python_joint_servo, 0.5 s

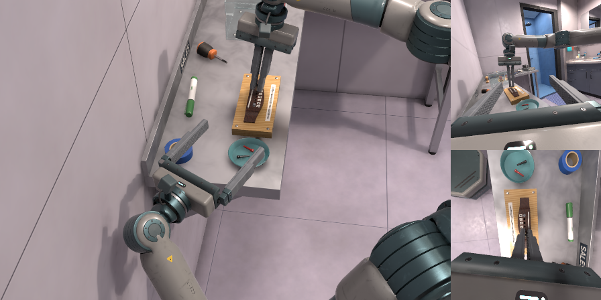R joints 93 -13 -84 32 -86 88 -88, 743 152 56, 1 17 -99, 72 68 12, 6. L joints 9 31 26 113 -67 75 -48, 541 317 124, 47 -88 8, -88 -47 0, 128. Torso joints 560. Camera -264 670 1014, 64 -27 -72, -43 -90 -4
right.servo_j([1.630, -0.232, -1.468, 0.560, -1.501, 1.538, -1.538])
right.gripper.move(0.006)
left.servo_j([0.156, 0.534, 0.461, 1.971, -1.164, 1.303, -0.844])
left.gripper.move(0.128)
torso.move(0.560)

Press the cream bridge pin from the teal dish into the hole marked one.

right.servo_j([1.585, -0.107, -1.404, 0.727, -1.451, 1.435, -1.098])
right.gripper.move(0.000)
left.servo_j([0.157, 0.533, 0.461, 1.970, -1.164, 1.304, -0.845])
